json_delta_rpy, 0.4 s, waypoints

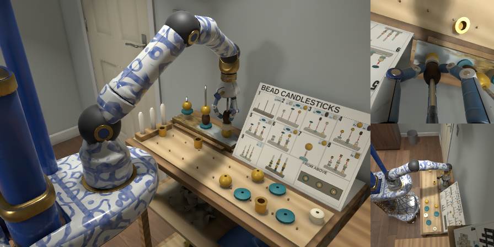R 595 6 131, -1 0 -100, 26 97 0, 31, tips 0 -24 146, 20 12 146, -20 12 145. Base. Camera -252 -702 688, 58 66 -47, 74 -67 -4

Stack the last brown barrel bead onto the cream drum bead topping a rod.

{"arm": {"position": {"x": 0.9, "y": -0.5, "z": 69.2}, "rotation": {"roll": -0.2, "pitch": -0.5, "yaw": -0.1}, "grip": 0.24, "thumb": {"thumb_x": 0.0, "thumb_y": -1.1, "thumb_z": -0.9}, "index": {"index_x": 1.2, "index_y": -0.3, "index_z": 0.2}, "middle": {"middle_x": -1.0, "middle_y": 0.5, "middle_z": -0.8}}, "base": {"forward": 0.3, "left": 0.4, "turn_left": 0.0}}
